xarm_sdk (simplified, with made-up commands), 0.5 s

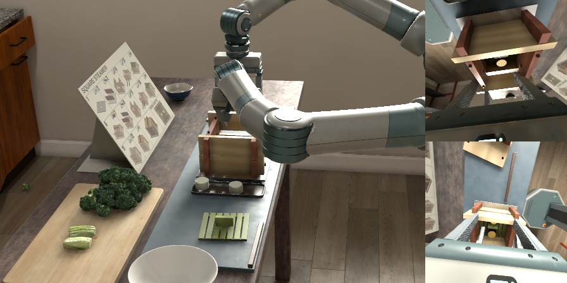R 651 -70 156, 0 0 -100, -100 0 0, 101. L 631 -19 133, -1 -62 -79, 100 0 -1, 100. Base. Camera 303 1793 976, 20 -88 -44, -98 -20 -5
right.set_servo_cartesian([651.2, -69.8, 156.1, 179.7, 0.0, -90.0])
right.set_gripper_position(670)
left.set_servo_cartesian([631.0, -19.3, 132.6, -179.6, 38.1, 90.1])
left.set_gripper_position(665)
base.move(0.0, 0.0, 0.0)

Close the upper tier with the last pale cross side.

right.set_servo_cartesian([653.4, -70.2, 130.3, 180.1, 0.0, -90.0])
right.set_gripper_position(667)
left.set_servo_cartesian([626.6, -19.3, 150.2, -180.0, 38.1, 90.0])
left.set_gripper_position(662)
base.move(0.2, 0.0, 0.0)
